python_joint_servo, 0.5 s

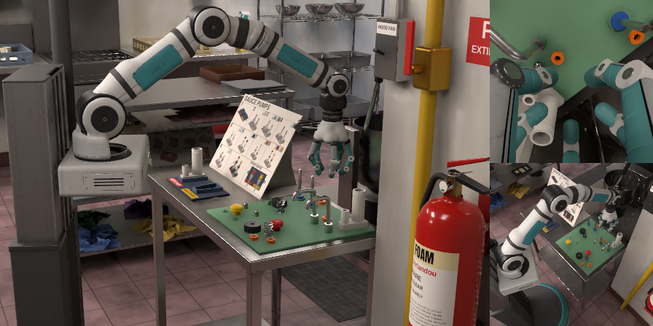R joints -15 47 74 0 60 0, 687 175 159, -1 0 -100, 96 26 -1, 52, tips 0 -34 147, 32 -10 146, 20 27 146, -20 27 146, -32 -10 147. Torso joints 744. Base. Camera 297 -1760 756, 7 96 -28, 100 -7 0
arm.servo_j([-0.268, 0.815, 1.292, 0.006, 1.042, 0.000])
arm.gripper.move(0.052)
arm.move_thumb(0.000, -0.034, 0.147)
arm.move_index(0.032, -0.010, 0.146)
arm.move_middle(0.020, 0.027, 0.146)
arm.move_ring(-0.020, 0.027, 0.146)
arm.move_little(-0.032, -0.010, 0.147)
torso.move(0.744)
base.move(0.000, 0.000, 0.000)

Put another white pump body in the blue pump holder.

arm.servo_j([-0.142, 0.977, 0.999, 0.000, 1.163, -0.221])
arm.move_index(0.032, -0.011, 0.146)
arm.move_middle(0.020, 0.028, 0.146)
arm.move_little(-0.032, -0.010, 0.146)
